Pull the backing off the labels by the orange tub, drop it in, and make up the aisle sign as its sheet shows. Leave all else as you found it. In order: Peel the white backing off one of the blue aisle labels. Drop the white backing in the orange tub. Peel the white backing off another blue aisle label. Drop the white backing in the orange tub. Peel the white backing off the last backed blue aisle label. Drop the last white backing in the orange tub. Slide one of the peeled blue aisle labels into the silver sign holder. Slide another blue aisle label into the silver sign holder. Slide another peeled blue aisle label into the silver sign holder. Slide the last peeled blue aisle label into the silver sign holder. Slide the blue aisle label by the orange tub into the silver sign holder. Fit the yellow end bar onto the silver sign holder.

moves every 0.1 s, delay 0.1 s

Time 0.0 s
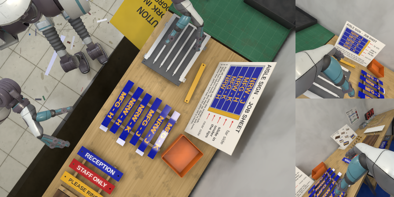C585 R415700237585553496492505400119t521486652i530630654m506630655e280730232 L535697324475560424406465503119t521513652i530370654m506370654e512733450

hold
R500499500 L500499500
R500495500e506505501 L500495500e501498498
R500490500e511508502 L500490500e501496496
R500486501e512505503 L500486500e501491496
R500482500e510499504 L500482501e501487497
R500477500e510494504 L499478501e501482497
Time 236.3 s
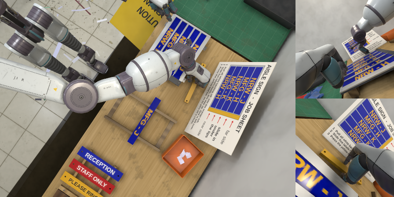C585 R560755292496597475591493458021t519530652i522588655m509554593e438675267 L524727368551580468433560543000t529446600i526440654m508446593e413688491

R500503497t505497502
R500499497t504499501i501497500
R500499498t502503501i501494500
Rt500505500i500494500
Rt500506500i501494500
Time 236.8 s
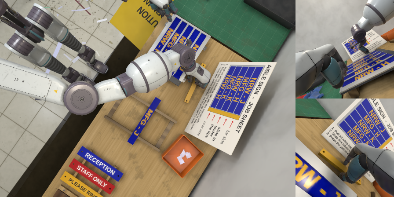C585 R560754291496597475590493458017t522531654i523583655m509554593e437675265 L524727368551580468433560543000t529446600i526440654m508446593e414688491

Rt500506500i501494500
Rt500505500i501494500
Rt500505500i501494500
Rt500504499i500495499
Rt501513496i502487496m500500497
Rt502521493i503479492m500499496
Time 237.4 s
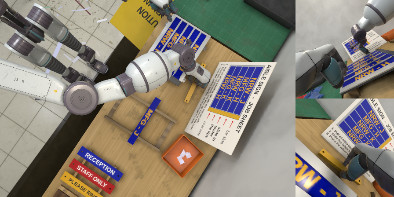C585 R560754291497597475590492458009t522537654i524577655m509554593e437675265 L524727368551580468433560543000t529446600i526440654m508446593e414688491

Rt502524492i504477491m500500496
Rt502525492i504477491m500500496
Rm500500496
Rm500500496
Rm500500496
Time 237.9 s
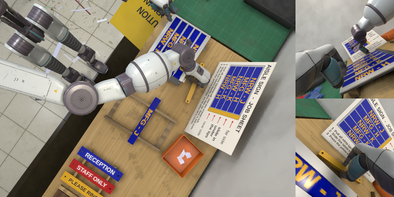C585 R560754291497597475590492458007t521537653i524575655m509554586e437675265 L524727368551580468433560543000t529446600i526440654m508446593e414688491

hold
Rt504525492m500500496
R500499501
hold
R500499500m500501498
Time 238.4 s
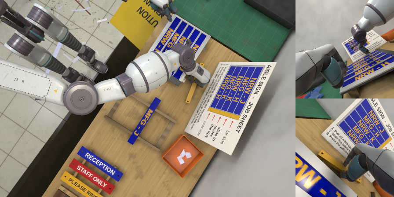C585 R560754291497597475590492458007t521537653i524575655m509554580e437675265 L524727368551580468433560543000t529446600i526440654m508446593e414688491

hold
hold
hold
R500491500
R500480500
R500466500
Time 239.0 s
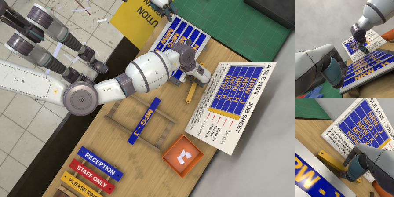C585 R560750291497597475590492458007t521537653i524575655m509555578e437674264 L524727368551580468433560543000t529446600i526440654m508446593e414688491

R498459500500499500500e502481484
R493458502500494500500e497480474
R487464504500489500500e492484467
R480478505500485501500e486492464
R478489506500482501500t505525492i503478492e483496464
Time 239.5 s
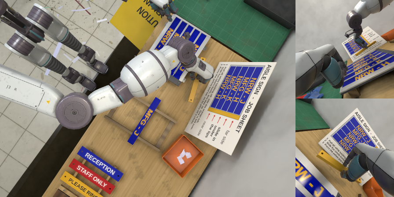C585 R556732293501597474595491471007t521537653i524575655m509555578e435666250 L524727368551580468433560543000t529446600i526440654m508446593e413688491

R477498507500480501500e481499466
R477501507501480501500e480500468
R477502507501480501500e480499470
R477502507501480500500e480498472
R476503507501480500500
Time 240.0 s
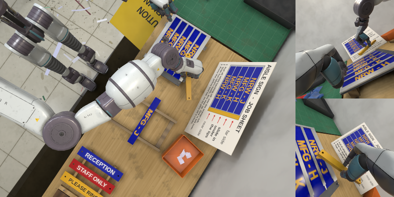C585 R544732296510596476599491505007t521537653i524575655m509555578e425665234 L524727368551580468433560543000t529446600i526440654m508446593e414688491

R476502506501480501500
R477502506501480501500
R477502506500480501500 L499500499
R477502507500480501500e485490480 L497500495
R477502507501480501500e487488481 L494500487
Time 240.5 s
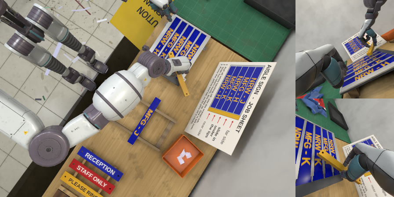C585 R533732300517596480592492539007t521537653i524575655m509555578e417663223 L524727368551580468433560543000t529446600i526440654m508446593e414689491

R477502506501480500500e487487482 L488500475
R477503506501480501500 L483500465
R478501505501480501500 L481498460
R478502506501480501500 L482499461e512524479
R477504507501481501500 L486500470
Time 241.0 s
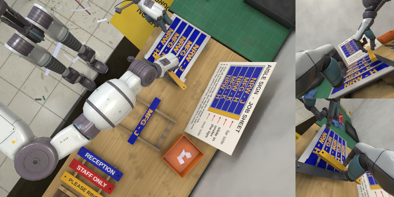C585 R521733303523596487572492569007t521537653i524575655m509555578e411656214 L516727351551580468433560543000t529446600i526440654m508446593e418700482

R480505506501482501500 L490500480
R487510504501488501500 L495499491
R493514502501494501500e501498500 L498499497
R497512502
R500505500500499500500
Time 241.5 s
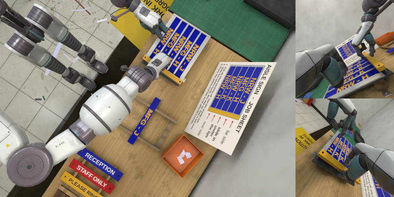C585 R515738305524597492559492580007t521537653i524575655m509555578e410653212 L513727345551580468433560543000t529446600i526440654m508446593e419703478

hold
hold
hold
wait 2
L501499501
hold
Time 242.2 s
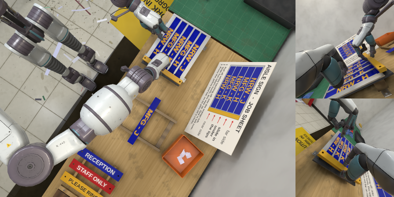C585 R515738305524597492559492581007t521537653i524575655m509555578e410653213 L514727345551580468433560543000t529446600i526440654m508446593e419703479

L500499500
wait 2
R499500499
R498499497500498500500
R498500496
R498501496500498500500
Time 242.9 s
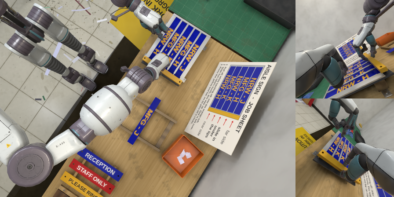C585 R515738304525597493557492582007t521537653i524575655m509555578e410652212 L514727345551580468433560543000t529446600i526440654m508446593e419703479

R498505498
R499505499
R500506500
R500506500
R500506500
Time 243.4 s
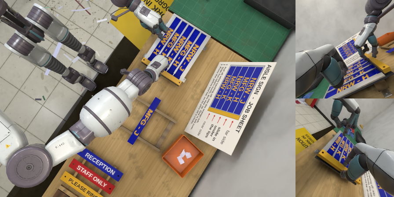C585 R514740304525597493556492582007t521537653i524575655m509555578e409653212 L514727345551580468433560543000t529446600i526440654m508446593e419703479

R500505500
R500504500
R500505500
R500500500
hold
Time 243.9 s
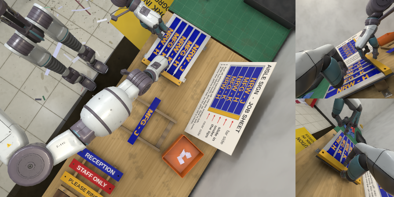C585 R514742304525597493556491582007t521538653i524575655m509555578e409654212 L514726345551580468433560543000t529446600i526440654m508446593e419703479

hold
hold
hold
hold
R499503499
R499505499
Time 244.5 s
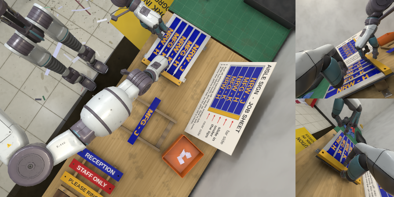C585 R514741304525597493556492582007t521538653i524575655m509555578e409654212 L514727345551580468433560543000t529446600i526440654m508446593e419703479

R499507499501500499500
R500509499
R500510499501500500500
R500510499501500500500
R500510499t506524492
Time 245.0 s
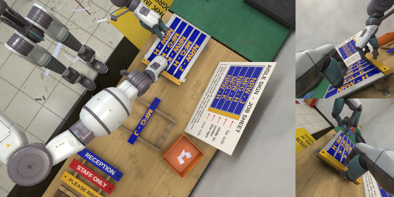C585 R514742304526596494556490582007t521538653i524576655m509555578e408655212 L513727345551580468433560543000t529446600i526440654m508446593e419703479

Rt503523493i504477492
hold
hold
R501506499
R500503499
R501501499
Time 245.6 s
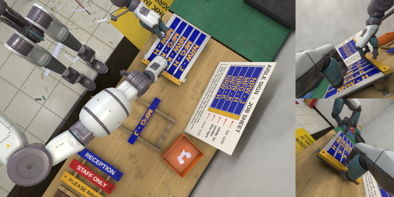C585 R514742304526596495556489582007t520539653i524576655m509555578e408655211 L513727346551580468433560543000t529446600i526440654m508446593e419703479

R501499499
hold
R500499499
hold
L500500500
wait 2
R500500500t502518495i503481494 L499498506
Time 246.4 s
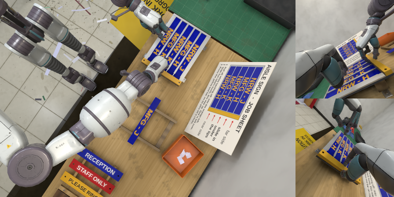C585 R514742304526596495556489582007t521539653i524576655m509555578e408655211 L514726345551580468433560543000t529446600i526440654m508446593e419703479

Rt501506498i501494498 L499495512
Rt500499500i500501500 L499492518
R499499500 L498491521
R497493501 L498490523
R495487502t500499500i500500499 L498490523
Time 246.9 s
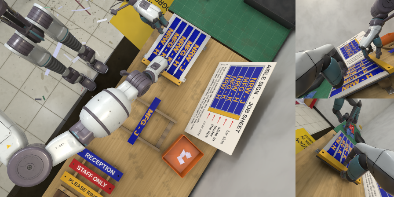C585 R514741304526596495556489582010t521537653i524579655m509555578e408655211 L513722353551580468433560543000t529446600i526440654m508446593e416694486

R492481503t500497500i500502500 L499490523
R489478502t500494500i499507500m500499506 L498490523
R479474499t500491500i498510500m500498509e487484486 L499489523
R469472494t500490500i498511500m500498509e478481480 L499489522
R462470490t501491500i499509500m500500507 L499491519
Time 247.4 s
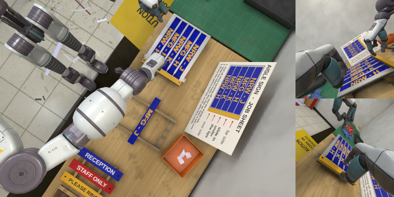C585 R507730304526596495556489582020t521529653i522587655m509554586e402648205 L512717365551580468433560543000t529446600i526440654m508446593e409684494

R458470488t501495500m500500503 L498493515
R458470487m500501504 L499496509
R460471488
R469478491
R479486494
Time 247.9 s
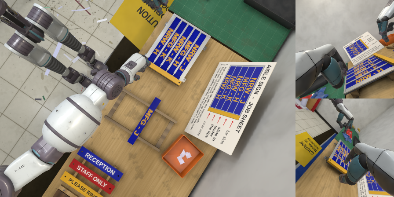C585 R488715298527596495556489582030t522523653i522594655m509554592e388642195 L512714370551580468433560543000t529446600i526440654m508446593e405680497

R490494498
R497498500
hold
hold
hold
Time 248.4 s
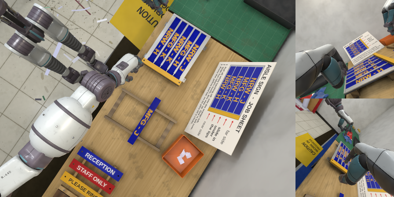C585 R483712297526596495556489582031t522523653i522594655m509554593e383639193 L512714370551580468433560543000t529446600i526440654m508446593e406680497

hold
hold
hold
hold
hold
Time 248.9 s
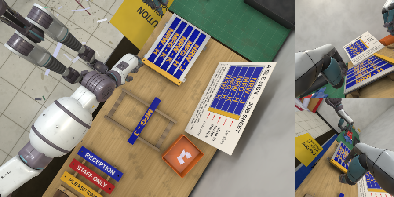C585 R483712297526596495556489582031t522523653i522594655m509554593e383639193 L512714370551580468433560543000t529446600i526440654m508446593e406680497

hold
hold
hold
hold
hold
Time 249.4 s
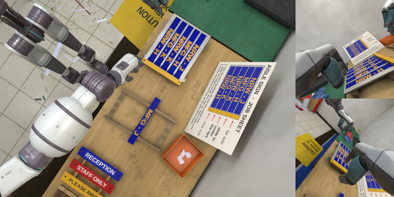C585 R483712297526596495556489582031t522523653i522594655m509554593e383639193 L512714370551580468433560543000t529446600i526440654m508446593e406680497

done
